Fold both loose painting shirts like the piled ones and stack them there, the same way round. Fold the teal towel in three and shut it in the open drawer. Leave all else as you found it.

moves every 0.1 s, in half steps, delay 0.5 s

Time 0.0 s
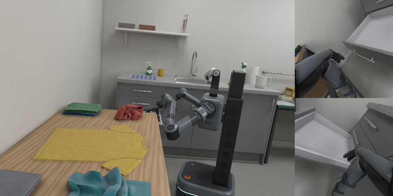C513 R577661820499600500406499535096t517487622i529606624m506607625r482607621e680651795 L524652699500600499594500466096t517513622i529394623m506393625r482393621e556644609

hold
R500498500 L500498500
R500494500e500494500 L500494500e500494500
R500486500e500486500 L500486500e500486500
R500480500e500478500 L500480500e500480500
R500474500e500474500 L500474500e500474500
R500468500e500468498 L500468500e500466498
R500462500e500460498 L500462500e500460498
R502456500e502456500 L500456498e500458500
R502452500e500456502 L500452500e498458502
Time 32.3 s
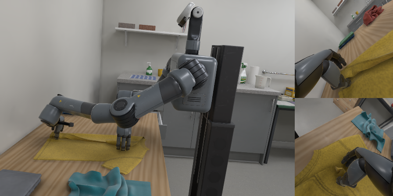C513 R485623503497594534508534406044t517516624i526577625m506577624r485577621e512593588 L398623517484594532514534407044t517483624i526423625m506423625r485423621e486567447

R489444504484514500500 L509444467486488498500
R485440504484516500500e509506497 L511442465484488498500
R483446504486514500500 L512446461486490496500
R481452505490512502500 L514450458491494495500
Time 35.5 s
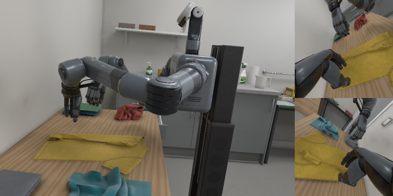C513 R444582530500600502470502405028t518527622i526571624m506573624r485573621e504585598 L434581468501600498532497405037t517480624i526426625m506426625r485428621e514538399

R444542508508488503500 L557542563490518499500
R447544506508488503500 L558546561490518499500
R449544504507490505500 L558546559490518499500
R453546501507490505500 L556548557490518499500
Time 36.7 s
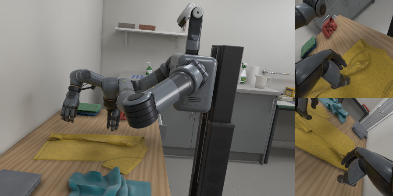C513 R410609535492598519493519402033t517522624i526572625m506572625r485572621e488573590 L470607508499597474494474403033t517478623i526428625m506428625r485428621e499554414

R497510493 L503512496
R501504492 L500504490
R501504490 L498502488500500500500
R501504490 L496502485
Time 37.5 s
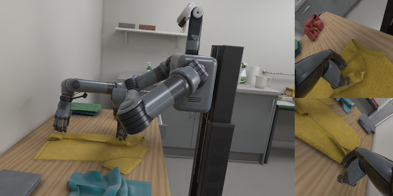C513 R402621533490596526498526403033t517522624i526572625m506572625r485572621e483568581 L479621515495594466485466407033t517478623i526428625m506428625r485428621e496563423

R502502476 L491502468
R502500472 L489502464
R503500468 L488500460
R503500466 L488500458
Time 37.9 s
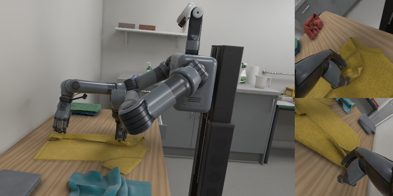C513 R402622530490596526498526403033t517522624i526572625m506572625r485572621e483568579 L477621511495594466485466407033t517478623i526428625m506428625r485428621e497561420

R503500466 L488500456
R504500462 L489500454
R504500460 L491500454
R503498456 L493502454
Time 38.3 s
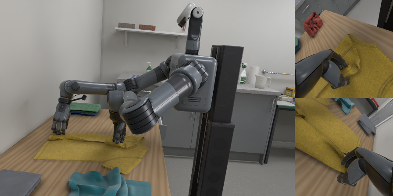C513 R403622526490596526498526403033t517522624i526572625m506572625r485572621e483568576 L476622506495594466485466407033t517478623i526428625m506428625r485428621e500559415

R503500456 L495500455
R501496456497502504500 L497496455502498500500
R501492454493502505500 L501492456506496499500
R499482449489504508500 L506480458510492498500
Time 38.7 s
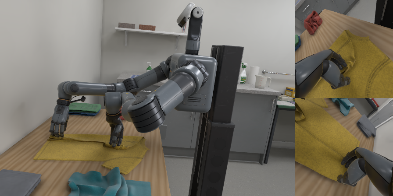C513 R404622518490596526498526403033t517522624i526572625m506572625r485572621e482567571 L473622496495594466485466407033t517478623i526428625m506428625r485428621e505554409

R498472445486506510500 L510468459514490498500
R500474443486506512500 L514470458516490498500
R501482441486506512500 L519480454516490498500
R501494441489506508500 L522492451514490498500
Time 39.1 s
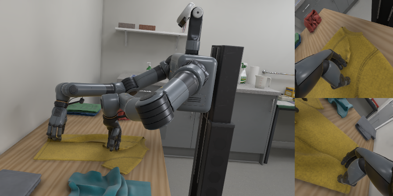C513 R404622507490596526497525403033t517522624i526572625m506572625r485572621e482565565 L472621485495594467485467407033t517478623i526428625m506428625r485428621e511549403

R498500443489504506500 L524500449514488498500
R500502443489504508500 L526504449514488498500
R500504443489504508500e500492486 L528506448514490498500
R502506446489504506500e496484487 L530508448514490498500
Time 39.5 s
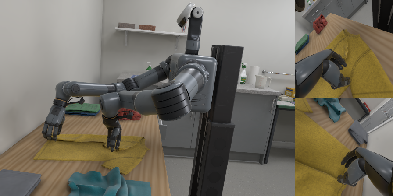C513 R404617495484597517492516402033t517522624i526572625m506572625r485572621e483565562 L474616476497597477491477403033t517478623i526428625m506428625r485428621e522539396

R499508451489504506500e496484485 L530512450512490500500
R501510454491504505500e499486482 L529514454510492500500
R500510460491502505500e499486480 L526514459508494499500
R500504476e500490488 L516508474504496499500
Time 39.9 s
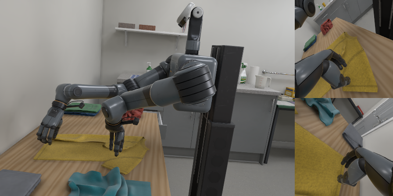C513 R404617483479597510488507401033t517522624i526572625m506572625r485572621e484566556 L480615465499599488500488401033t517478623i526428625m506428625r485428621e534525392

hold
R500500500
hold
hold
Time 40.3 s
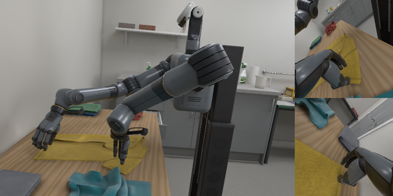C513 R404618471475597503484499401033t517522624i526572625m506572625r485572621e483562552 L486618455500600497507498400033t517478623i526428625m506428625r485428621e542513393

R500502502 L500504502
R499508504e497500506 L501508504
R499512506e495498507 L501510506
R499512504e497498506 L501512506
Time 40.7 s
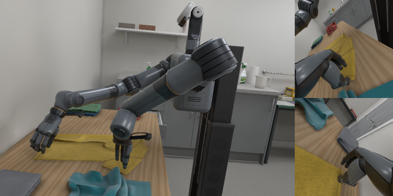C513 R404619468474597501484497401033t517522624i526572625m506572625r485572621e483561550 L488619451500600500508500400033t517478623i526428625m506428625r485428621e543511393

R499512504e499496504 L501514506
R499514504e500496502 L501514504
R499516504e498496502 L502516502
R501516504e498498500 L502516502
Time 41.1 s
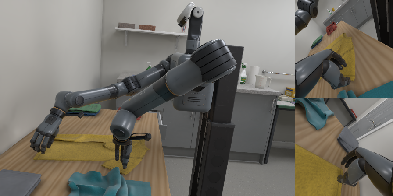C513 R404620468474597501484497401033t517522624i526572625m506572625r485572621e483561551 L488619452500600499508499400033t517478623i526428625m506428625r485428621e543512393

R500514502e500496498 L500514502
R500512500e499496494 L500512500
R500510498e501494496 L500512498
R500510500e499494496 L500510500
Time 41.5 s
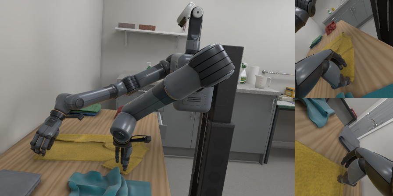C513 R404623469474596501484497401033t517522624i526572625m506572625r485572621e482560551 L489622453500600499508499400033t517478623i526428625m506428625r485428621e542515393

L500508500500500500500
L500508498
Lt500501501
Li500498501
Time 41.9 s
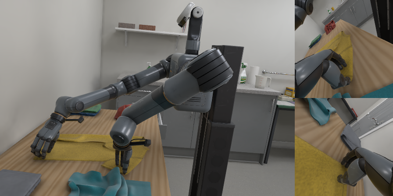C513 R404626469474597501484497401033t517522624i526572625m506572625r485572621e482559551 L489626453500600499508499400033t517478623i526428625m506428625r485428621e541518392

Rt500504500i500497500m500497500r500497500 Lt500498500i500501500m500502500r500502500
R500504502t500506500i500495500m500495500r500494500 L500508500t500495500i500504500m500504500r500504500
R499504506t500506500m500494500 L499508504i500505500m500505500
R499504508t500505500i499495500m500494500r501494500e494496513 L499508504m500504500r500504500
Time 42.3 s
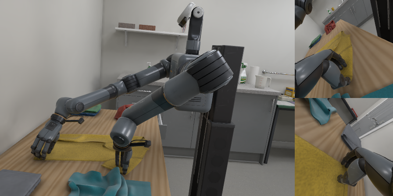C513 R404627469474596501484496401033t516522624i526572625m506572625r485572621e482558550 L489626454500600500508500400033t517478623i526429624m506429624r485428621e541519392

R501504508t500505500i499494500m500494500r501494500e490496513 L501508504t500495500i500505500m500505500r500504500
R499504508t500505500m500494500r501494500e496498512 L501508506i500505500m500504500r500504500
R499504506t500505500i499494500m500494500r501494500e499502510 L499508506t500495500i500505500m500504500r500504500
R501504506t500506500i499493500m500494500r501494500e499502510 L499508504t500495500i500505500m500504500r500504500
R501506508t500506499i499493499m500494499r501494500 L499508504t500494500i500505500m500504500r500504500
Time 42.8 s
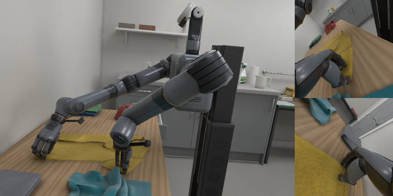C513 R404627470474596501484496401025t516527624i525569625m506567625r486567621e482559551 L489626454500600500508500400028t517476624i525431625m506432624r485431621e541519392

R499506508t500506499i499492499m500494499r501494500 L499508506t500494500i500505500m500504500r500504500
R499506508t500506500i499493500m500495500r501494499 L499508506t501494499i500505500m500504500r500504500
R499504508i499494500m500496500r501494499 L499508504t501493499i500505500m500504500r500504500
R501506508t501505500i499493499m500495500r500495500 L499508504i500505500m500504500r500504500
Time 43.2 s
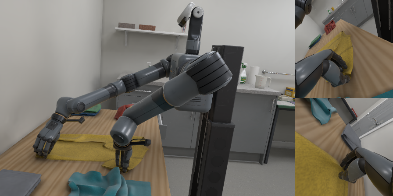C513 R404626471473596500484496401013t516532624i525564625m506560625r486560621e481558554 L488626456500600499508499400019t516472624i525437625m506437624r486436621e541520392

R499506506t501507500i499492498 L500508502t500496500i500505500m500504500r500504500
Rt501511497i499491497m500497499 Lt500496500i500505499m500504500r500504500
Rt504528488i498481492m500492496 Lt500494500i500505499m500505500r500504500
Rt507541477i498473487m500488493 Lt500499500i500501500m500505500r500504500
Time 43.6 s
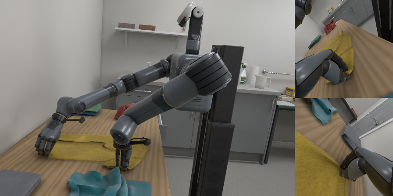C513 R404626472473596500484496401000t516539624i524556625m506552625r487552621e480558556 L488626457500600499508499400008t516467624i524443625m506442624r486441621e540520392

Rt508542474i498471485m500488493 Lm500505500r500504500
Lt502481493i499511496m500505497r500504500
Rt507536477 Lt504466485i498519491m500508495
Lt507455475i498526486m500511492
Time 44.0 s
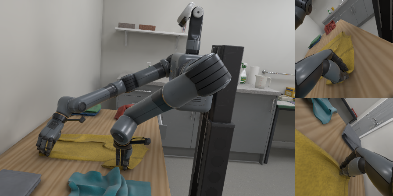C513 R405626473474596500484496401000t516541625i524554626m506549625r487548621e480559557 L488626458500600500508500400000t516464624i524448625m506447624r487446621e540521392

Lm500511493
hold
Lm500512493
Rt506525485i499483491m500493495r500505501
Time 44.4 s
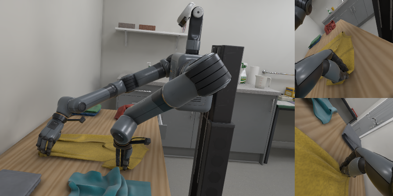C513 R405627473474596500484496401000t515549622i524549625m506549625r487547621e480559557 L488626458500600499508499400000t516464624i524449625m506450625r487451621e540521392

R498502498502502498500t503498498i501506501m500513502r498517501
R499502496t502477502i502520501m500519500r498526500
R499504494t501472502i502522500m500521500r498519499
R499504494t502473502i502520500m500514499r499509499
R499504494t500484500i502518499m500510499r499506499
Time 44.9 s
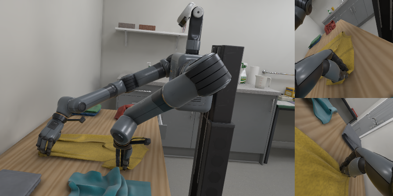C513 R405627473474596501484496401000t515549622i524549625m506549625r487548621e480559557 L488626458500600500508500400000t516462624i524448625m506449625r487452621e540521392

R497504491502500498500t500492500i501514499m500505500
R497502491t500497500i501511499
Ri501508500
R499502494i500504501
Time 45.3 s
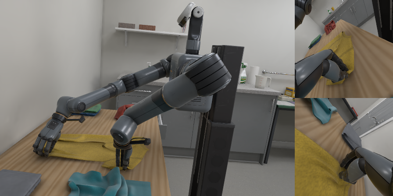C513 R404627472474597502483497401016t516532623i525562625m506567625r485571622e480558555 L488626458500600500508500400000t516462624i524448625m506449625r487452621e540521392

R499502494502500498500t500501500i500504501r500499500
R499502494t501507500i500497501m500499500r500496500
R499504494t501513498i499492500m500497499e496488487
R497504495t501519497i499488500m500495499
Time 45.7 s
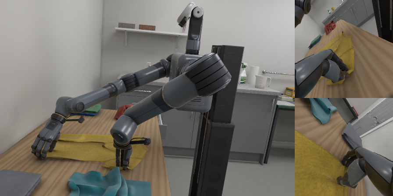C513 R404627471475597503484498401045t517517623i527581623m506576624r485576621e481557552 L488626458500600500508500400000t516462624i524448625m506449625r487452621e540521392

R496504499498500500500t501514497m500495499r500498500
R497504504494500499500t499489502i500499501m500503501r500503500
R499504504492500499500i500503501
R499506504492500499500i500504500
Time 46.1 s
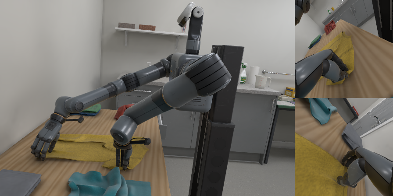C513 R404627470476597503483499401042t517520623i527581624m506575624r485574621e481556550 L488626458500600500508500400000t516462624i524448625m506449625r487452621e540521392

R500506502492500501500t500493500
R497506504492500501500t501494500i500501500
R497508504494500499500t501494500
Rt501494501
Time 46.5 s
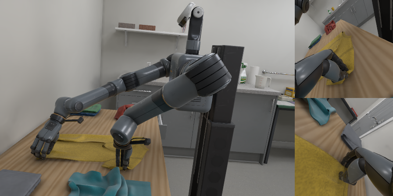C513 R404627470476597500484496401030t517527623i526573625m506573624r485574621e481555550 L488626458500600500508500400000t516462624i524448625m506449625r487452621e540521392

Rt501494501
Rt501493501
hold
Rt501501501i500495500m500495500r500496500
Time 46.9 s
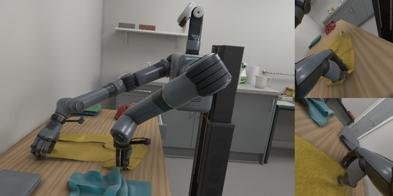C513 R404626469476597495484491402039t516520623i526576625m506576625r485576621e480557554 L488626458500600500508500400000t516462624i524448625m506449625r487452621e540521392

R499508504503500496500t501503501
Rt501504500i499494500m500495500r500496500
R498510500503498496500t501504500i499494500m500495500r500496500
R498508500t501504500i499494500m500495500r500496500
R498508500500500498500i499494500m500495500r500496500
R498508502t501505500i499494500m500495500r500496500
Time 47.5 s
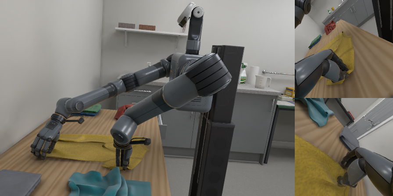C513 R404626470476597495484491402037t516520623i526574625m506573625r485574621e480557554 L488626458500600500508500400000t516462624i524448625m506449625r487452621e540521392

Ri499494500m500495500r500496500
Rt501505500i499494500m500495500r500496500
R500508502t501505500i499493500m500495500r500496500
Rt501505500i499493500m500495500r500496500
